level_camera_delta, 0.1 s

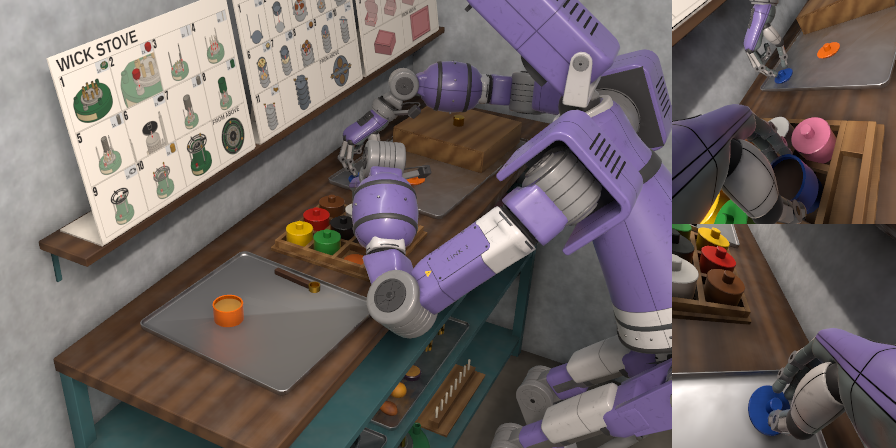R 63 886 1770, 0 100 0, -96 0 -29, 19, tips 14 30 124, 23 63 125, 6 64 125, -10 40 66. L 79 861 1473, 0 100 0, 26 0 -97, 48, tips 14 -15 124, 24 -77 125, 6 -79 125, -10 -43 56. Base. Camera 924, 0 51 86, 100 -1 0

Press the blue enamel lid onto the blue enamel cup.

R500510500500500500499t500500500i500500500m500500500r500500499 L500513500500500500485t501482497i500509499m500509498r500500500 B500500500
